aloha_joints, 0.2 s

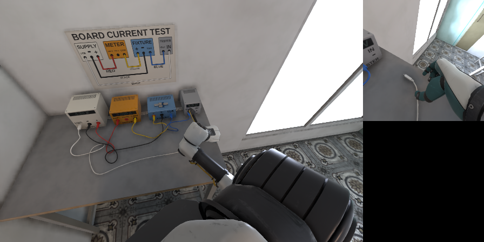R joints -11 21 108 -22 -95 121, 328 -454 35, 35 -13 -93, -36 -93 0, 33, tips 15 13 124, 15 79 125, 6 44 74, -10 40 66, -21 40 59. Torso joints 435. Base. Head -40 49. Camera 51 -55 685, 50 -42 -75, -64 -77 0
[-0.191, 0.367, 1.882, -0.381, -1.655, 2.111, 0.35, 0.015, 0.013, 0.124, 0.015, 0.079, 0.125, 0.006, 0.044, 0.074, -0.010, 0.040, 0.066, -0.021, 0.040, 0.059, 0.435, 0.000, 0.000, 0.000, -0.699, 0.848]

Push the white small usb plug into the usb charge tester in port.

[-0.170, 0.359, 1.857, -0.395, -1.651, 2.133, 0.21, 0.015, 0.023, 0.124, 0.015, 0.067, 0.125, 0.006, 0.044, 0.074, -0.010, 0.040, 0.066, -0.021, 0.040, 0.059, 0.435, 0.000, 0.000, 0.000, -0.698, 0.849]
